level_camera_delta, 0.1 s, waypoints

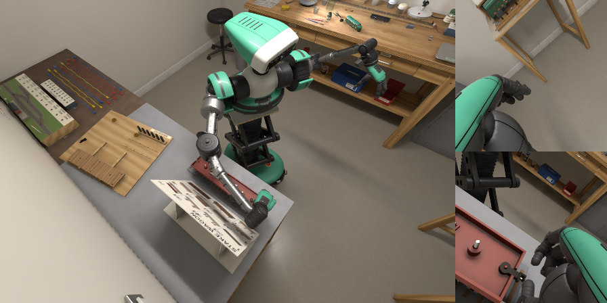R 86 912 323, -9 99 11, 57 -5 82, 11, tips 18 28 106, 18 65 108, 6 44 74, -10 41 66, -21 39 59. L 687 797 875, 0 100 0, -72 0 69, 96, tips 15 12 123, 21 -106 124, 4 -106 125, -13 -107 122, -28 -104 102. Base. Camera 1826, -5 84 55, 100 5 0

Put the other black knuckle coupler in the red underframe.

R500496500500501500501t500499501i500500500m500500500r500500500l500500500 L500500500500501500500 B500500500
